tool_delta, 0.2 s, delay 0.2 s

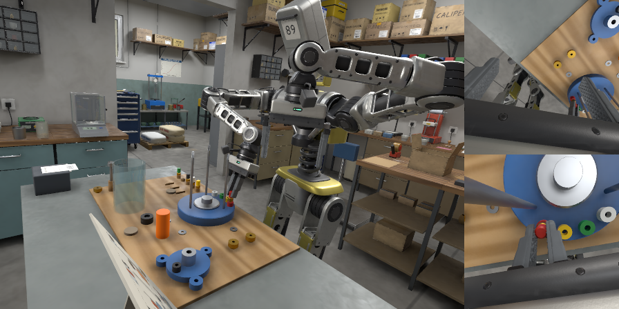R 31 366 844, -28 93 -22, -62 0 79, 14. L 145 149 572, 0 100 0, -95 0 30, 110. Base. Camera 1301, 2 26 96, 100 -9 0

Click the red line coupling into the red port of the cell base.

R492500519500498500486 L502501501500500500500 B500500500
